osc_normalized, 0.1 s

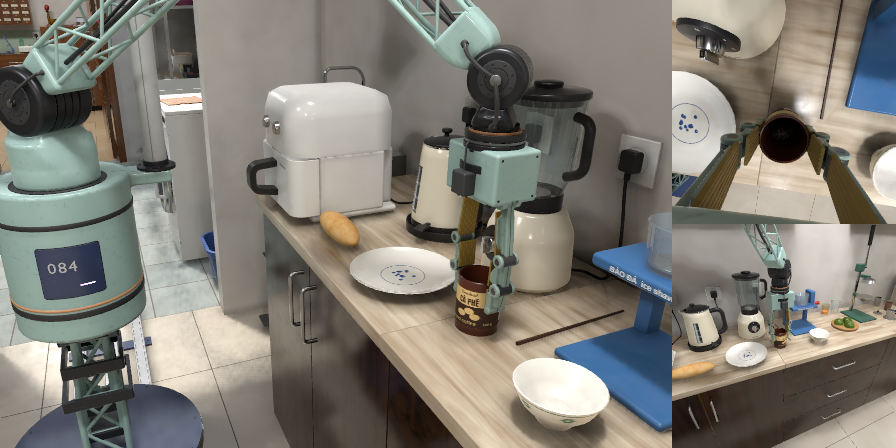R 678 639 922, 0 0 -100, 100 3 0, 70. Camera 1352 105 1358, -86 36 -36, 38 92 0

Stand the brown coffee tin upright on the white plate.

[-0.030, -0.007, 0.077, 0.000, 0.000, 0.000, 0.32]
